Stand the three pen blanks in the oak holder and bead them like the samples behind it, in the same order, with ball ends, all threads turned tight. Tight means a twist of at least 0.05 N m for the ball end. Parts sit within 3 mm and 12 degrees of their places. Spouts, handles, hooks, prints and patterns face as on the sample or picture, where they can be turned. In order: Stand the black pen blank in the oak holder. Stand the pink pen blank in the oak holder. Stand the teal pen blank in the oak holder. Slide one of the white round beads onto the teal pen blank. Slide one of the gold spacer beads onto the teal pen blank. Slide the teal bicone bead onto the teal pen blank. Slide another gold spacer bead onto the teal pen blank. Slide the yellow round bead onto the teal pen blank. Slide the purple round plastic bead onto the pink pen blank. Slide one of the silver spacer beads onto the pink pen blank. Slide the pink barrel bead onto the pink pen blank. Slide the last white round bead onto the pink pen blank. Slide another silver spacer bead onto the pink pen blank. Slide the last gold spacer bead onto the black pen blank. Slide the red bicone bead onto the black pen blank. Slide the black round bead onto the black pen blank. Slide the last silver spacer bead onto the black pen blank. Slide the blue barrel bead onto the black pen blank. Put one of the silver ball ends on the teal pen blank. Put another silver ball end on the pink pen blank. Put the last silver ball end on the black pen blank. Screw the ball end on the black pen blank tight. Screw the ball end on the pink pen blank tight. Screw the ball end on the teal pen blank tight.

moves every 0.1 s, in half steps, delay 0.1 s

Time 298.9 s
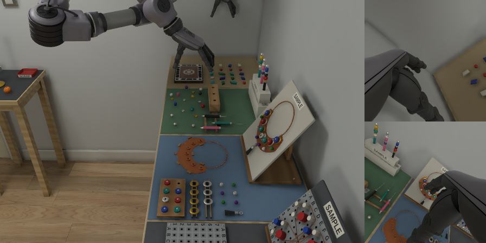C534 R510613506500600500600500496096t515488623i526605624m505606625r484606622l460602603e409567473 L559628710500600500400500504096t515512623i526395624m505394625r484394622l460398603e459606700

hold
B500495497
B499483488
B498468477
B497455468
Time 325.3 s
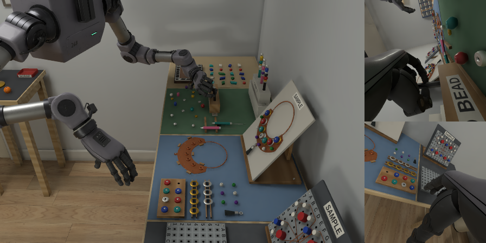C534 R452656425500600500592500461096t515488623i526605624m505606625r484606622l460602603e346611429 L538674566582531452541527587002t515466608i522442610m505456567r488459559l473461554e438655646

Lt500503500i500496499m500500506r500501505l500501504
Lm500500506r500501505l500501504
Lr500500504l500500503
Lm500500502r500500502l500500502
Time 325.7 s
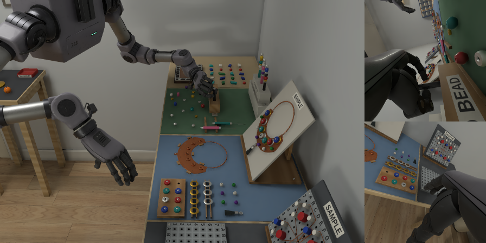C534 R452656425500600500592500461096t515488623i526605624m505606625r484606622l460602603e346611429 L538674566582531452541527587009t515471608i522437610m505457571r489460563l473462557e438655646

Li500501500
hold
L492498504
L479494509
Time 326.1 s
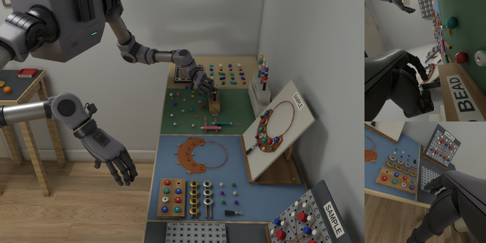C534 R452656425500600500592500461096t515488623i526605624m505606625r484606622l460602603e346611429 L538674566582531452541527587009t515471608i522437609m505457574r489460566l473462559e438655646

L468492513502498504500
L459490508505496512500
L462490486508494522500
L471494460511492533500
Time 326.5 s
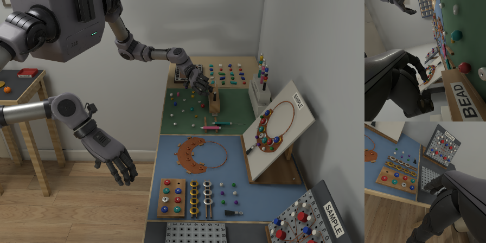C534 R452656425500600501592500461096t515488623i526605624m505606625r484606622l460602603e346611429 L532673568581535454539527588009t515471608i522437609m505457574r489460566l473462559e433653651

L484500445515488541500
L499504439518484550500
L509506437520484556500
L513508435522484558500
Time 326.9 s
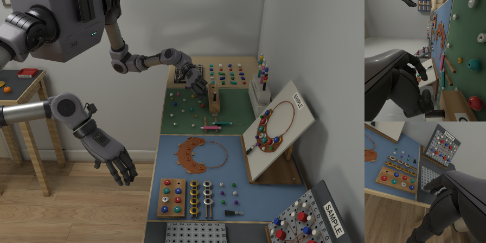C534 R451656425500600500592500461096t515488623i526605624m505606625r484606622l460602603e346611429 L527674558570562465523527594009t515471608i522437609m505457574r489460566l473462559e428664628

L516508438522484558500
L516510440522484558500
L519508440522484558500
L521508441522486558500
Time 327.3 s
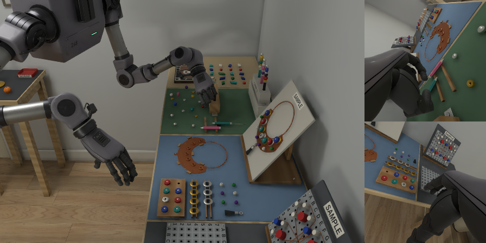C534 R451656424500600500592500461096t515488623i526605624m505606625r484606622l460602603e346611429 L529677544539591484502517599009t515471608i522437609m505457574r489460566l473462559e441664593

L525510440520486556500
L532510438520484556500
L534510437520486554500
L538510446517488545500
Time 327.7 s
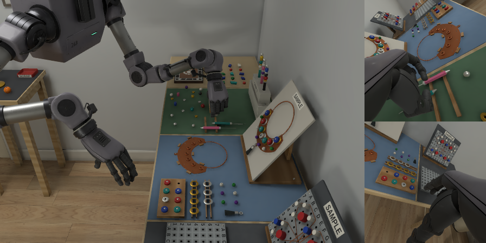C534 R452656425500600500592500461096t515488623i526605624m505606625r484606622l460602603e346611429 L533679532497600502487498599009t515471608i522437609m505457574r489460566l473462559e460652575

L536510457513490534500
L529506475508494522500
L519504490504496511500
L508504499
